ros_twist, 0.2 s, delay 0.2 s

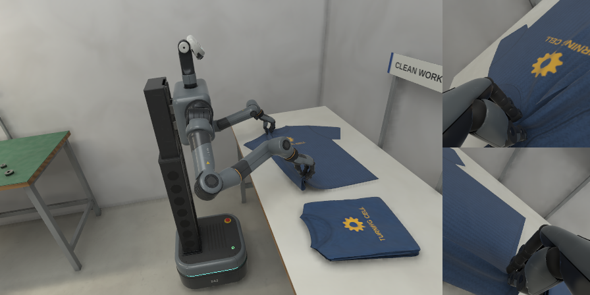R 503 -303 895, 8 1 -100, 100 2 8, 0, tips 15 38 123, 24 50 125, 6 51 124, -13 48 121. L 503 281 819, 0 0 -100, -100 -1 0, 2, tips 16 -34 125, 24 -52 125, 6 -52 125, -13 -49 121. Base. Camera 88 -1242 1655, 5 86 -51, 99 -12 -11

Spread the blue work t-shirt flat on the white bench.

right_twist: {linear: {x: 0.000, y: 0.000, z: 0.000}, angular: {x: 0.00, y: 0.00, z: 0.00}}
right_gripper: {position: 0.000}
right_thumb: {thumb_x: 0.000, thumb_y: 0.000, thumb_z: 0.000}
right_index: {index_x: 0.000, index_y: 0.000, index_z: 0.000}
right_middle: {middle_x: 0.000, middle_y: 0.000, middle_z: 0.000}
right_ring: {ring_x: 0.000, ring_y: 0.000, ring_z: 0.000}
left_twist: {linear: {x: -0.004, y: 0.008, z: 0.021}, angular: {x: 0.00, y: 0.00, z: 0.00}}
left_gripper: {position: 0.000}
left_thumb: {thumb_x: 0.000, thumb_y: 0.000, thumb_z: 0.000}
left_index: {index_x: 0.000, index_y: 0.000, index_z: 0.000}
left_middle: {middle_x: 0.000, middle_y: 0.000, middle_z: 0.000}
left_ring: {ring_x: 0.000, ring_y: 0.000, ring_z: 0.000}
cmd_vel: {linear: {x: 0.000, y: 0.000}, angular: {z: 0.00}}
